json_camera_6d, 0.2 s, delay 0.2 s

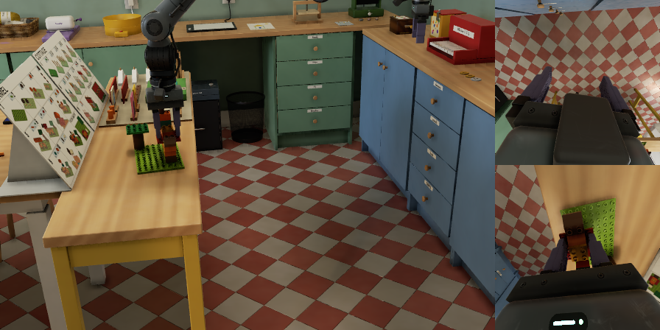R -217 -91 1567, 4 92 40, -98 12 -18, 41. L 635 -476 2134, 4 92 40, -13 40 -91, 94. Base. Camera 1389, -4 -92 -40
{"right": {"position": [-0.217, -0.091, 1.567], "rotation": [0.210, 0.380, -0.901, -0.977, 0.116, -0.179], "gripper": 0.041}, "left": {"position": [0.635, -0.476, 2.134], "rotation": [0.991, 0.014, -0.133, -0.127, 0.402, -0.907], "gripper": 0.094}, "base": [0.000, 0.000, 0.000]}

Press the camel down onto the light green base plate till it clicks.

{"right": {"position": [-0.217, -0.125, 1.552], "rotation": [0.202, 0.381, -0.902, -0.979, 0.112, -0.171], "gripper": 0.041}, "left": {"position": [0.635, -0.476, 2.134], "rotation": [0.991, 0.014, -0.133, -0.127, 0.402, -0.907], "gripper": 0.094}, "base": [0.000, 0.000, 0.000]}
